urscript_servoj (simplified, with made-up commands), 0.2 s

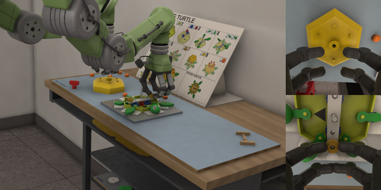R joints -24 20 19 65 131 133 62, 537 6 42, 0 0 -100, -6 100 0, 14, tips 19 -15 131, 18 15 131, -18 5 127, -18 -6 127. L joints 5 -20 66 63 128 138 -145, 469 232 70, 0 -1 -100, 4 -100 1, 27, tips 19 21 131, 18 -21 131, -18 -20 130, -18 20 130. Torso joints 728. Base. Camera -344 -1142 522, 55 77 -31, 82 -57 5
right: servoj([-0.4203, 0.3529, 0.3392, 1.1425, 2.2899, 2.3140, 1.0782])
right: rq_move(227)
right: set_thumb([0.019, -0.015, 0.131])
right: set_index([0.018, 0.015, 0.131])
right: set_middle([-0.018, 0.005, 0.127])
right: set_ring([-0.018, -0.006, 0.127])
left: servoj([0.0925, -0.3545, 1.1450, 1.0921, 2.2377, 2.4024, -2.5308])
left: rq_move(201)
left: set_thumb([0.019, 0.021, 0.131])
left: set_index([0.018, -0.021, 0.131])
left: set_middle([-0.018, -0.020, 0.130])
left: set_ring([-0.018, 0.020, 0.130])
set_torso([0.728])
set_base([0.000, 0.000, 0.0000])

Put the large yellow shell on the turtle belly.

right: servoj([-0.4102, 0.3573, 0.3043, 1.1827, 2.2757, 2.3343, 1.4467])
right: rq_move(255)
right: set_thumb([0.019, -0.001, 0.123])
right: set_index([0.018, -0.005, 0.119])
right: set_middle([-0.018, -0.006, 0.120])
right: set_ring([-0.018, 0.005, 0.121])
left: servoj([0.0928, -0.3533, 1.1445, 1.0910, 2.2379, 2.4023, -2.5309])
left: set_ring([-0.018, 0.021, 0.130])
set_base([0.000, 0.000, -0.0001])
